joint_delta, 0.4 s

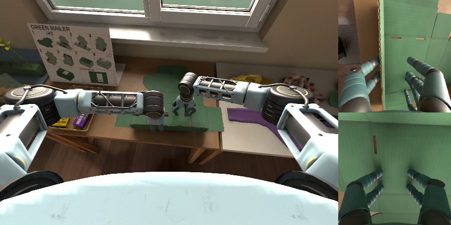R joints 63 21 -94 77 67 -71 -29, 469 -75 797, 0 0 -100, 1 100 0, 50, tips 19 -32 131, 19 34 131, -19 34 131, -19 -33 131. L joints 64 29 -97 111 49 -80 -93, 388 53 854, 20 1 -98, 98 -1 20, 51, tips 19 33 131, 19 -34 131, -19 -36 131, -19 33 131. Torso joints 763. Base. Head 0 62. Camera 115 1 1444, 47 0 -88, 0 -100 0

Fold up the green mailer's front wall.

R495500497496497506499503t500498501i500501501m500501500r500499500 L503440548286669528316494t500500499i500506500m500508499r500501500 B500500500 E499500
